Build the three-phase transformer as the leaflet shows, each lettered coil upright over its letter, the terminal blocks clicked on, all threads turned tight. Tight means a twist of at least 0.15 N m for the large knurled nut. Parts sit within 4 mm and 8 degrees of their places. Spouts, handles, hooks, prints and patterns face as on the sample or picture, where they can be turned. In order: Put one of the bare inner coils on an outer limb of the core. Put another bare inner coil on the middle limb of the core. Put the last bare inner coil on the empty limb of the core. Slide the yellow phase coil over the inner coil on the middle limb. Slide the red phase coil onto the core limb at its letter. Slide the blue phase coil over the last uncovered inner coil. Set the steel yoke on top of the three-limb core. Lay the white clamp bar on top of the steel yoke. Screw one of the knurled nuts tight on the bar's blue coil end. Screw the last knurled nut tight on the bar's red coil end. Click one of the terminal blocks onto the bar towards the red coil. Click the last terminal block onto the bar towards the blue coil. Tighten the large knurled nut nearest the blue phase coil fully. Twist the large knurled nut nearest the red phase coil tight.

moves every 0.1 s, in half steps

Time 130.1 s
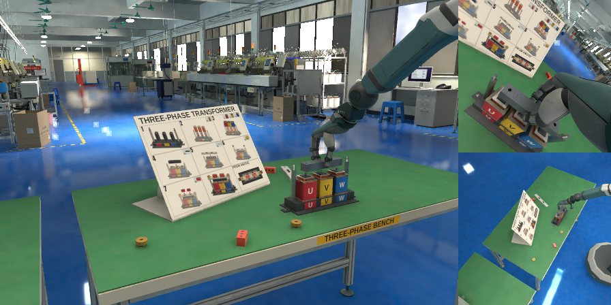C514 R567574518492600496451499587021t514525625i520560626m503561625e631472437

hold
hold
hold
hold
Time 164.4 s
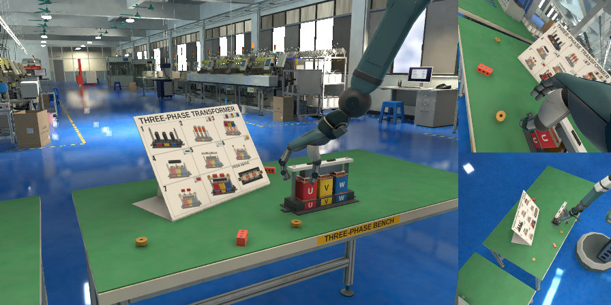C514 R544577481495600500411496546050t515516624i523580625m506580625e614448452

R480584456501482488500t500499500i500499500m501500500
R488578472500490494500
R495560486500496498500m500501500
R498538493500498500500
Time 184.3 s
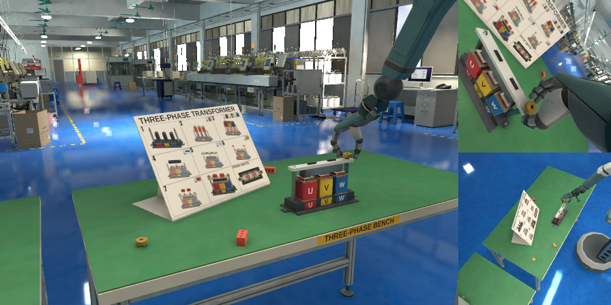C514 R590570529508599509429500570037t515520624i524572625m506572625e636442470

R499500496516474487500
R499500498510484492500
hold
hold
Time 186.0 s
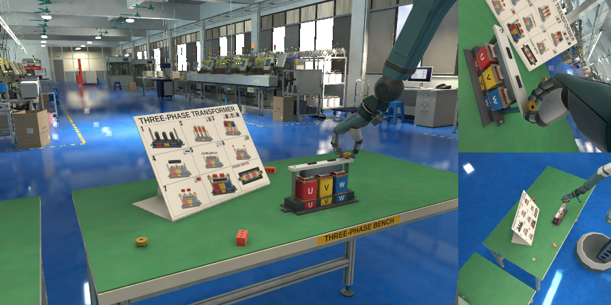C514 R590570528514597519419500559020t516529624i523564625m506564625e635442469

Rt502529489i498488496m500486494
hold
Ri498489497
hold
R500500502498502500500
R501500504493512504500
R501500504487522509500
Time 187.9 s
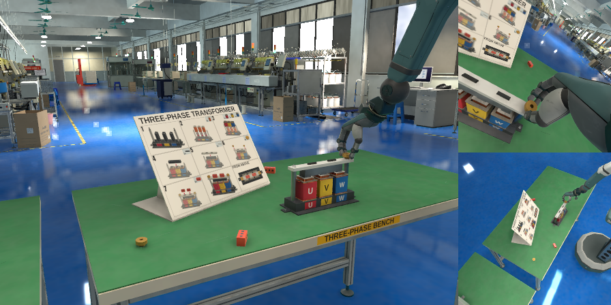C514 R590570529481598494467500594020t513529624i524563625m507564624e637443471

Rt505529489
hold
hold
Rt502515496i499494499m500494498
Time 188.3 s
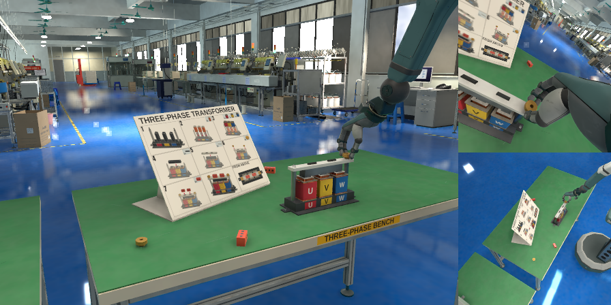C514 R590570529481598493467500595019t514529624i524563625m506563624e637443471

R500498502t499500500i499500500m501500500
R500496502t500498500i500502500m500502500
R500494500t500497500i500504500m500504500
R500480500t501490499i500511500m500511500
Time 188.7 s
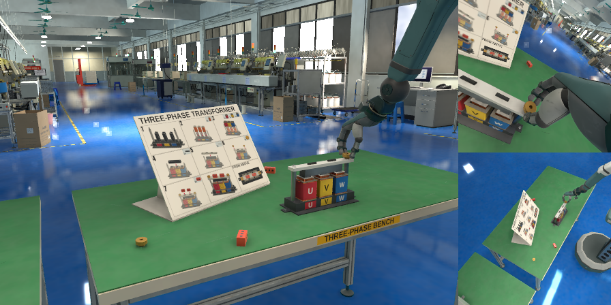C514 R590570529481598493467500595025t513526624i524566625m506565624e638442471

R501462504502500500500t502484499i500514500m500515500
R505448528508500502500t502487500m500512501
R508444556514502503500t501494500i500506500
R512454582517504504500
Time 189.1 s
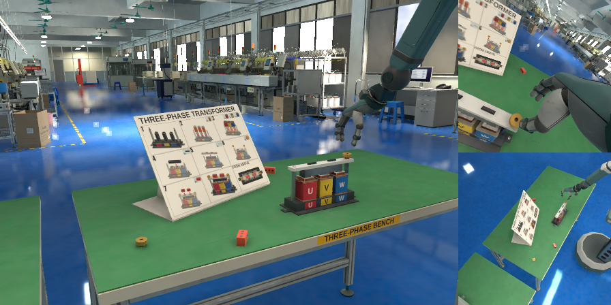C514 R591559537479598500468493595053t515512624i524579625m506580625e641439468

R517472595522506503500
R524486601524506504500
R530490601526506503500t500501501
R533494591524506502500
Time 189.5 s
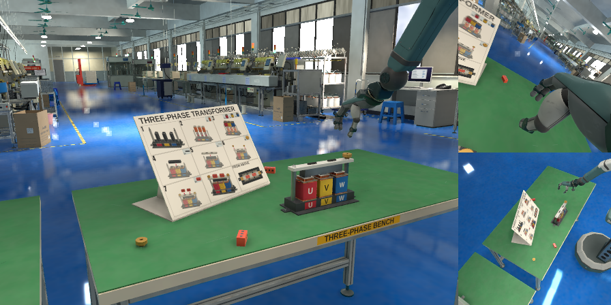C514 R595556555477596514472479594053t515512624i524580625m506580626e643442474

R531498580522506502500t500501500i500501500
R524500558516504500500
R519500540510502501500
R512500519506502500500
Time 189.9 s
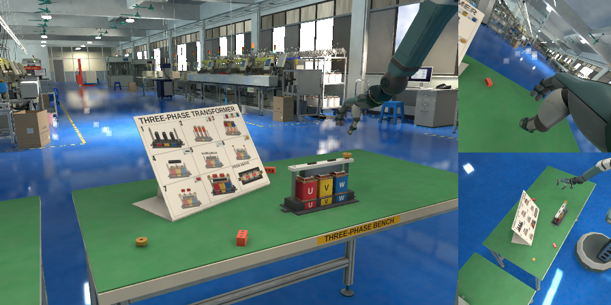C514 R600556569478594526475468591052t515514624i524580625m506580626e644446480

hold
hold
hold
hold
B501500504
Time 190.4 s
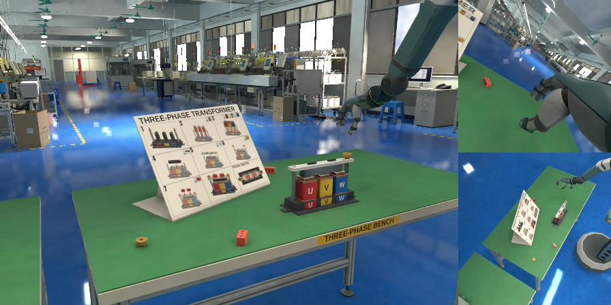C514 R601556569478594527475467591052t515513624i524580625m506580626e645447480

B502500512
B504500521
R498500500500500500500 B506500530
B508500538
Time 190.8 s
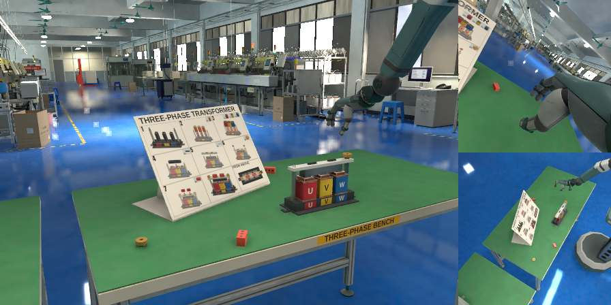C514 R589556565476594526469467589052t515513624i524580625m506580626e640447480

R498500500 B509500545
B511500553
B512501560
R498500500 B513501567
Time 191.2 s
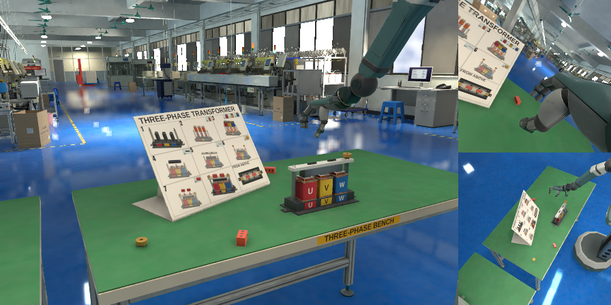C514 R564556554472594521455467583052t515513624i524580625m506580626e629447478

B514501571
B515501576
R500500500500500500500 B516501580
B516501583
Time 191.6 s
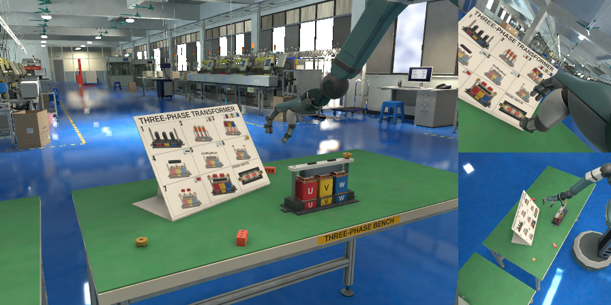C514 R532556533468594515437468571052t515513624i524580625m506580626e613447473

R499500498 B516502586
B517502588
B517502587
B517502585
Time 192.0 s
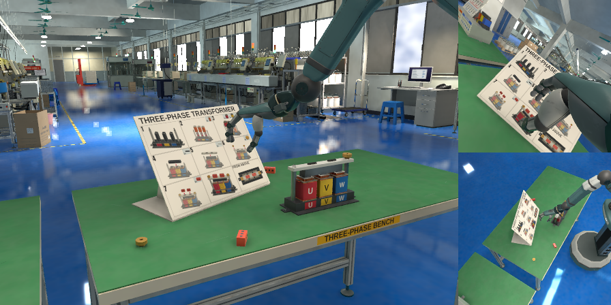C514 R503556500465594506422468553052t515513624i524580625m506580626e596447463

B516502584
B516502583
B515502579
B514502574
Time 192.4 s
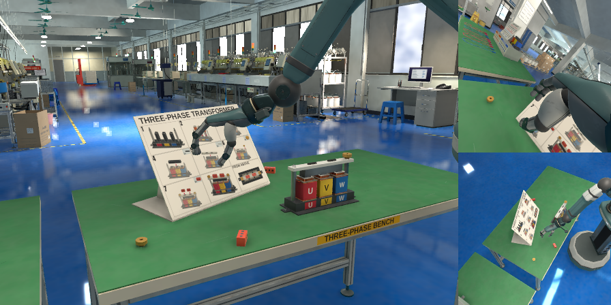C514 R484556464465594498412468533052t515513624i524580625m506580626e584447449

B513502569
R502498500 B512502563
B511501557
B509501550
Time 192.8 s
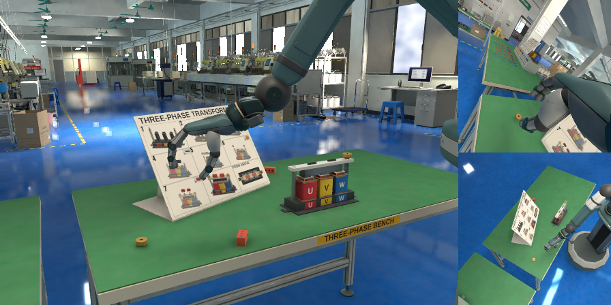C514 R477556439466594492407468519052t515513624i524580625m506580626e576447437

R500500502 B507501543
B506501535
B505501526
B503501518
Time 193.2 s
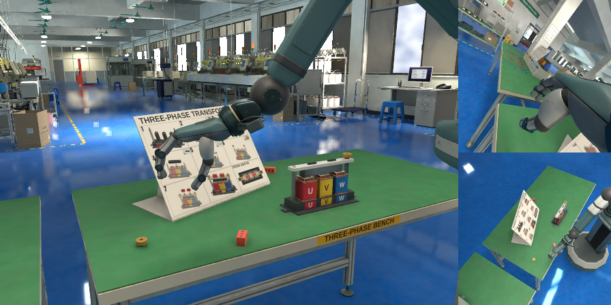C514 R474556421467594489406468509052t515513624i524580625m506580626e573447430

R500500502
R501498502
hold
hold
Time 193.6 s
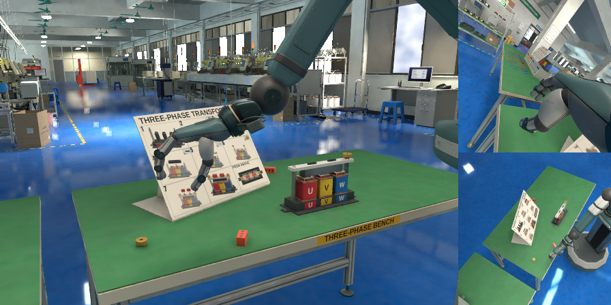C514 R474556420467594489406467509052t515513624i524580625m506580626e573447429

hold
hold
hold
hold
R500504516503502505500 B500500500
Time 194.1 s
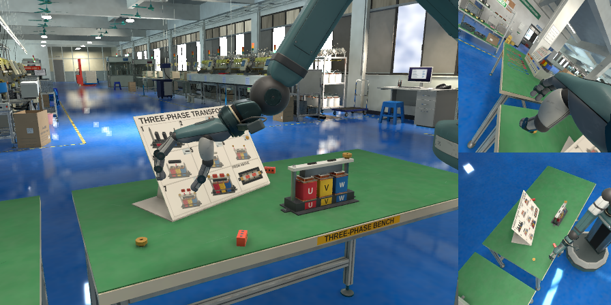C514 R474556419467594489406467509052t515513624i524580625m506580626e573447429

R495510536504504509500
R482526555506506508500
R465542565510506502500
R450558568510506494500
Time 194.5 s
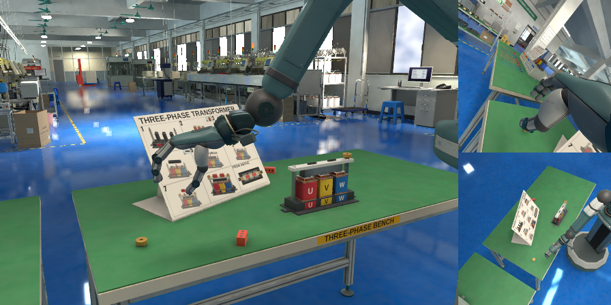C514 R469562431463593495407463510052t515513624i524580625m506580626e568451433

R442566564508506485500
R440568559505504479500
R436570556504504476500
R435574554504504474500
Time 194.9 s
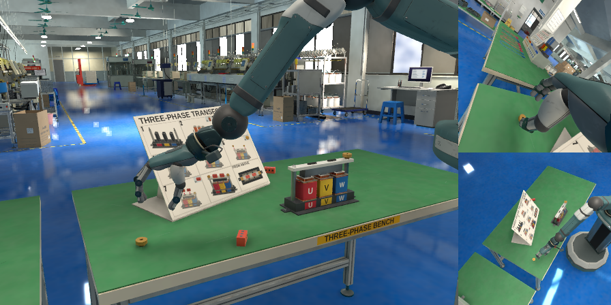C514 R458574441475597499404475511052t515513624i524580625m506580626e558465438

R438574550503502472500
R443568545501502473500
R451560539500502475500
R466546528501502482500
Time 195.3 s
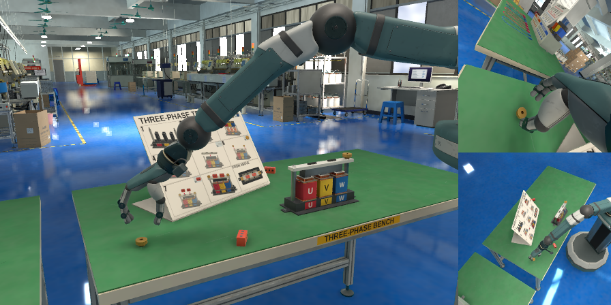C514 R447589450494600500401494513052t515513624i524580625m506580626e550486442

R479530519501500488500
R489514510
hold
hold
hold
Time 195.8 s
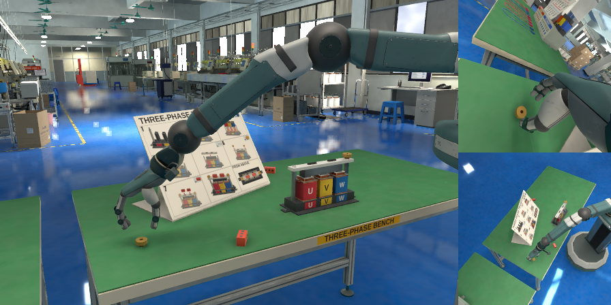C514 R445593453500600500401500513052t515513624i524580625m506580626e549494443

hold
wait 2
R500512500t500505500i500495500m500495499
R500524500
R500538500499502498500t500505500m500495500
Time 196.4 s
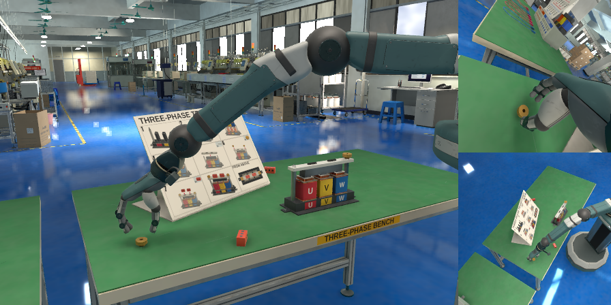C514 R445596453500600500401500513044t515517624i524576625m506576625e548496443

R500540502t500504500i500496500m500496500
R500536500500500500500t500504500i500496500m500496500
R500526500i500496500m500495500
Rt500504500i500496500m500496500
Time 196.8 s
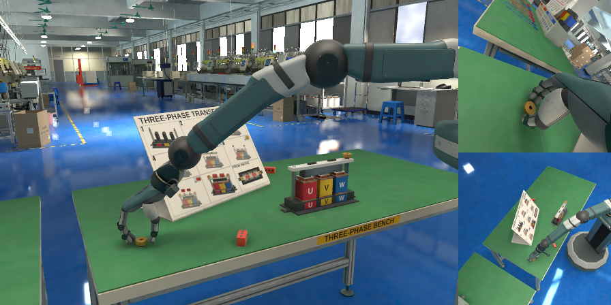C514 R445603453500600500401500513035t515521624i524572625m506571625e548503443

Ri500496500m500496500
R500500500t500504500i500496500m500496500
Rt500504500i500496500m500496500
Rt500504500i500496500m500496500
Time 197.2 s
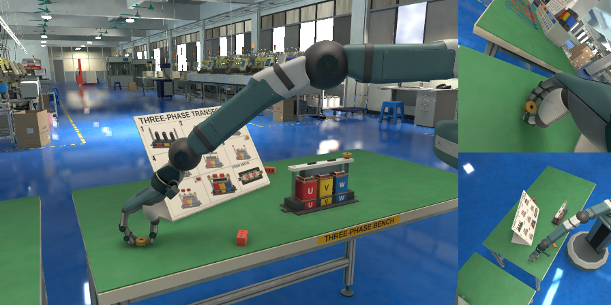C514 R445603453500600500401500513026t515525624i524567625m506566625e548503443

Rt500504500i500496500m500496500
Rt500504500i500496500m501496500
Rt500499500i500496500m501501500
Rt500503499i499500500m500499499
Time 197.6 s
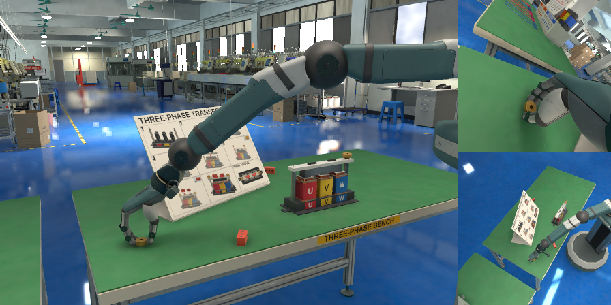C514 R445603453500600500401500513024t515526625i524564625m507565625e548503443

Rt500509498i499498499m499497498
R500498502i499499499
R503484503i500497499m500496499
R508466508500502502500t501508498i499496499
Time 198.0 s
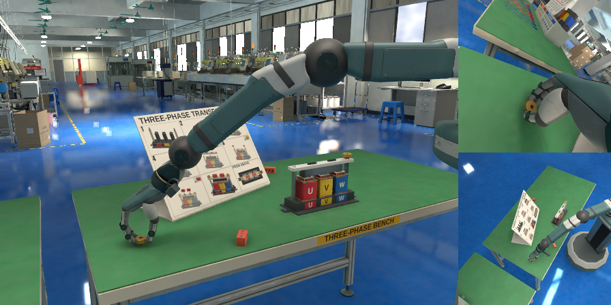C514 R445602453500600500401500513022t515528624i524565625m506564625e548502443

R528450521500504506500m500495499
R548442539502508509500t500509498i499495499
R568440550501510513500
R577444555503510513500t500510498i500494499m500494498
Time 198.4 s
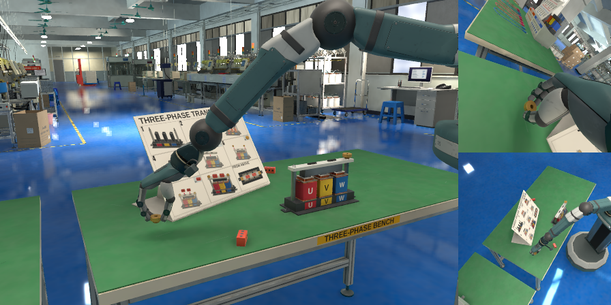C514 R455590461492600501402492519021t515528624i524564625m506564625e552483446

R583448554503510513500t500512497
R586448553504512516500
R590450552504512516500
R592452550505512514500
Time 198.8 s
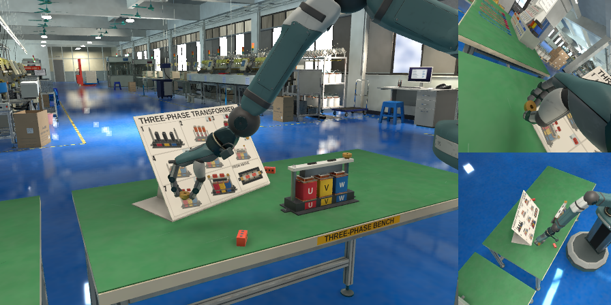C514 R472579472481598505405480526021t515528624i524564625m506564625e561465451

R593456547505512514500
R594458545503514513500
R596458545503514511500
R596458545504514507500
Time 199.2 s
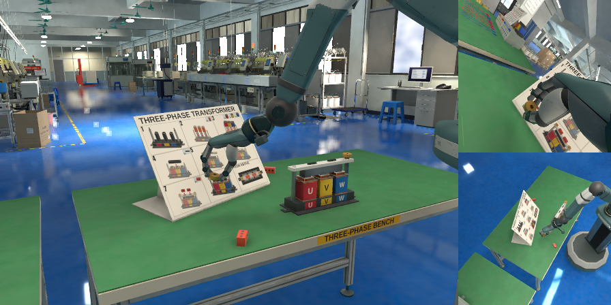C514 R491570480472596510411471534021t515528624i524564625m506564625e571452454

R596462545503514505500
R595466547501516502500
R595470549500518498500
R596472551498518493500
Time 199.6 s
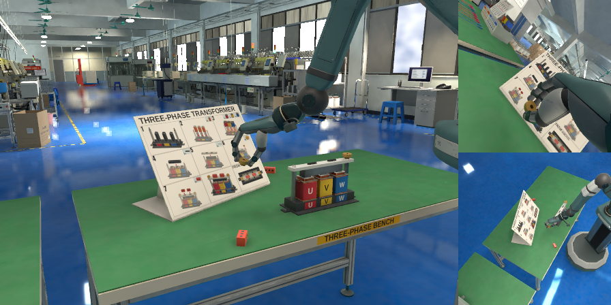C514 R511563489472595513416469544021t515528624i524564625m506564625e583443456

R595478555493520488500
R594486559490522483500
R594496561486522476500
R592504559482522473500
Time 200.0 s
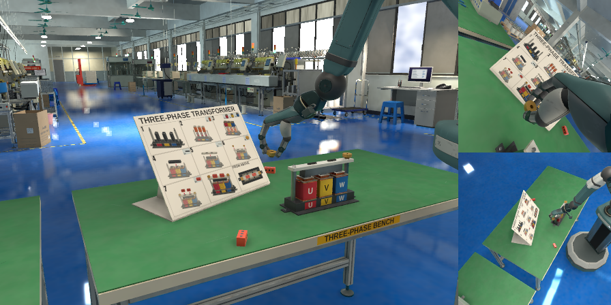C514 R530560500486599509420484558021t515528624i524564625m506564625e595436458

R586512551482522475500
R576522540485518480500
R553528528489512485500
R529528516494506492500
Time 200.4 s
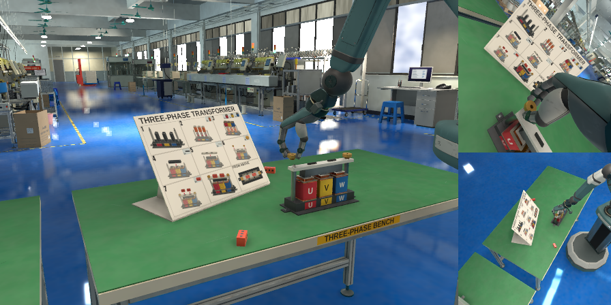C514 R544565506499600500426499567021t515528624i524564625m506564625e599435461

R512518509
hold
R501500502500500498500t501512497i498494498
hold
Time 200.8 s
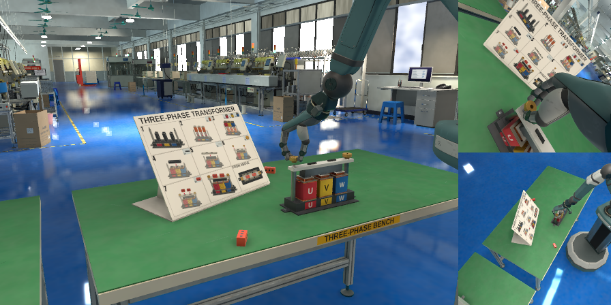C514 R545567507500600500426500568021t515528624i524564625m506564625e599436463

R500500500500500500500
hold
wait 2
R498504500
R499508498
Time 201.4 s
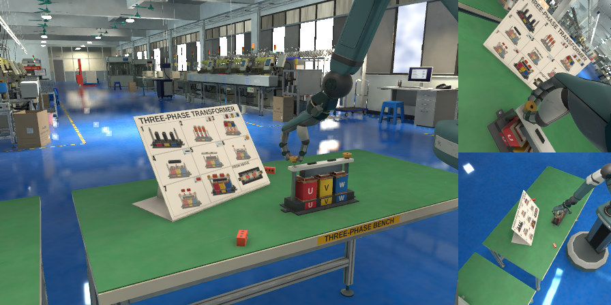C514 R545567507500600500426500568021t515528624i523564625m506564625e598436463

R499512498
R500512498
R500508500
hold
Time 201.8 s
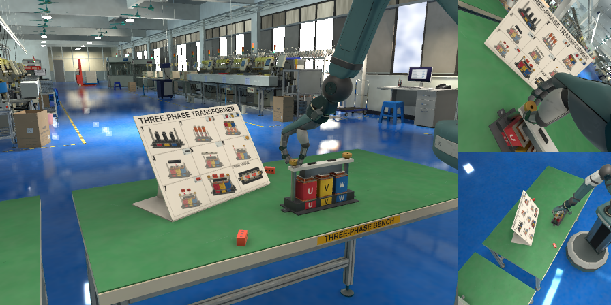C514 R545569506500600500426500568021t515528624i523564625m506564625e597437464

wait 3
Rt500506499i500497499m500497499
Rt499500500i500499500m500499500
R498500501t500498500i500502500m500502500
Rt500496500i500504500m500505500
R492500506t500494500i500508500m500508500
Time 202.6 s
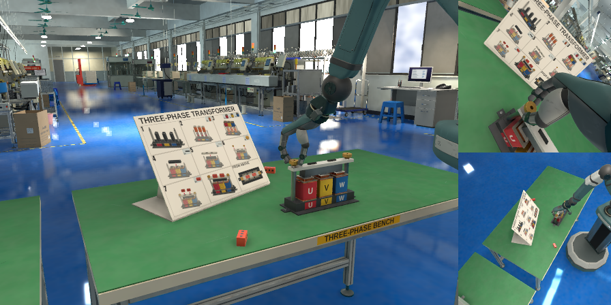C514 R544569507500600500426500568028t515524625i523566625m506567625e597437464

R485500509500498500500
R470500495500494500500i500504500
R465500477500490500500t501500499
R489500462502490500500t501503499
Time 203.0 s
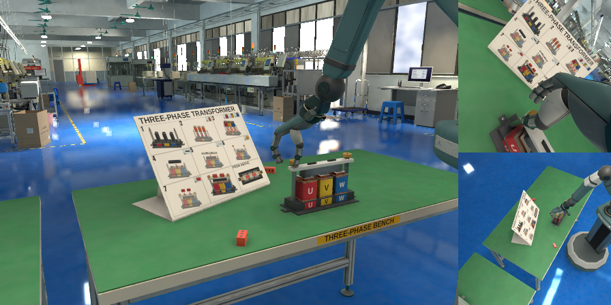C514 R539569505500600500423500564038t515519624i524572625m506572625e595438464

R530502462500498500500t501503499
R563500504500512500500t500502500
R565500552500522500500
R528502569
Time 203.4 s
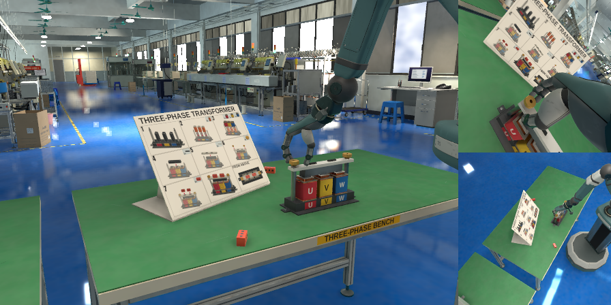C514 R549569507500600500429500570038t515522624i524575626m506574626e598436464

R485502552m500496499
R444500500500490500500
R435502448500480500500
R472500431502484500500
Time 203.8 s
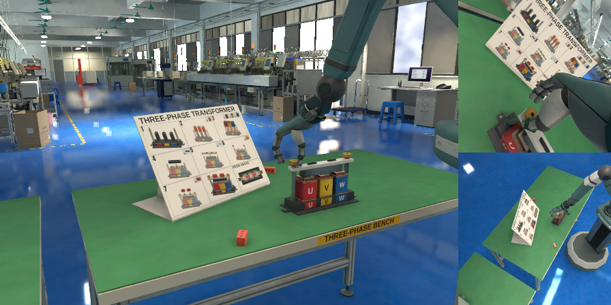C514 R540569505500600500423500564040t513517624i524572625m506572625e595438465

R519500451t506508500
R559500503500510500500t502503500
R567500552500522500500t500501500
R530502568498518500500
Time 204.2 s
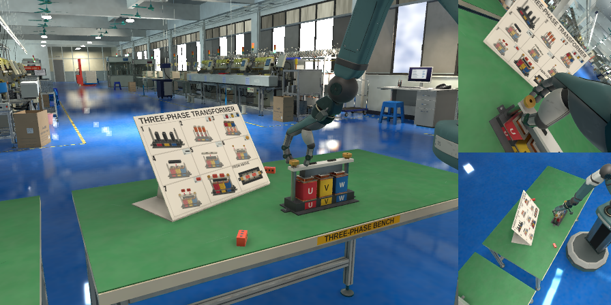C514 R548569506499600500427499569039t516522624i525576626m507575626e598436464

R483502551498506500500
R442500500500490500500
R435500448500480500500
R472498431502482500500t504502500
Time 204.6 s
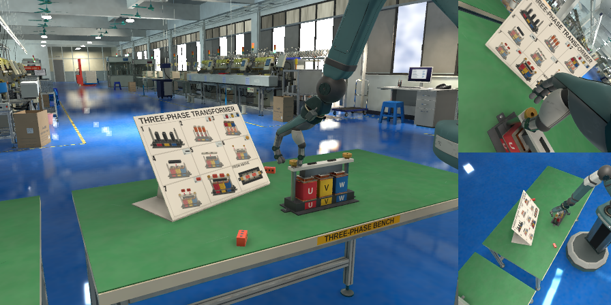C514 R541570507500600499425501566042t510515624i524572625m506572625e595438465

R519500449502494500500t506508500
R559502503500510500500t502503500
R565500552498522501500t500501500
R530502570498518500500
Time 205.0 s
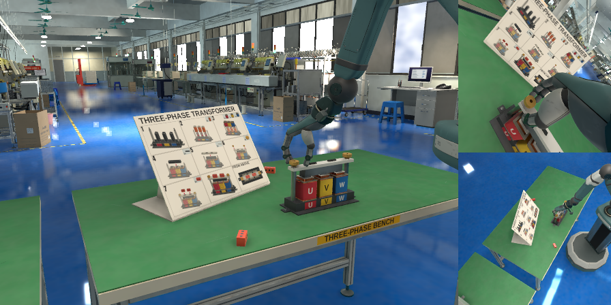C514 R549570507500600500429500570037t515522624i524575626m507573625e598437464

R485502552
R444500500500490500500i500498500
R435500448500480500500
R472500431502482500500
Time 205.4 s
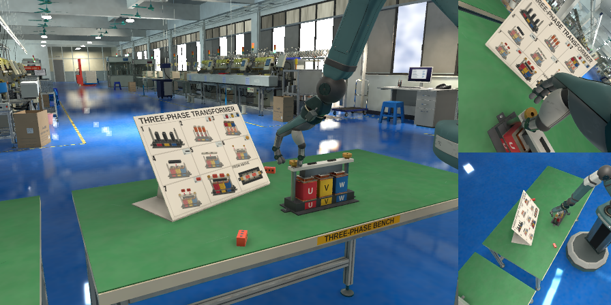C514 R540570505500600500424500565039t512517625i524572625m506572625e595438465

R519500449502494500500t506508500
R559500503500510500500t502503500
R565500552500522500500t501500500
R528502567498518500500
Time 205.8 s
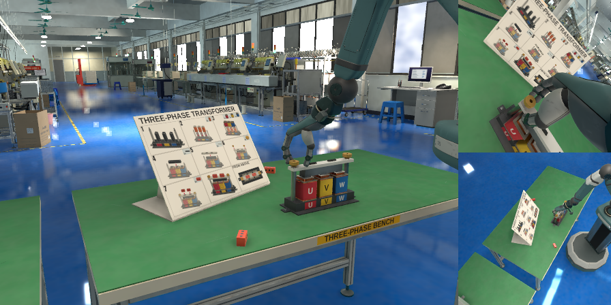C514 R549570508500600500429500570038t515522625i525575626m507573625e598437464

R483502551498506500500
R444500500500490500500
R437500449502480500500
R472500431502482500500
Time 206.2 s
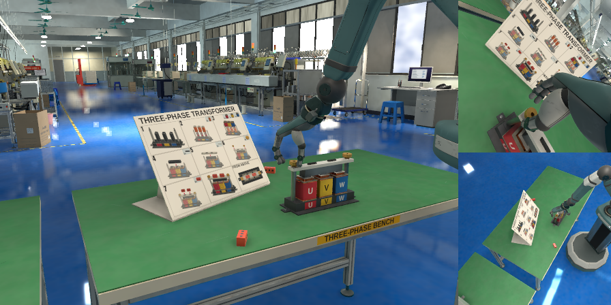C514 R540570505500600500424500564040t513517625i524572625m506572625e595439465

R519500449500494500500t505508499
R559500505500512500500t501503500
R567500552500522502500t500501500
R528502567498518500500
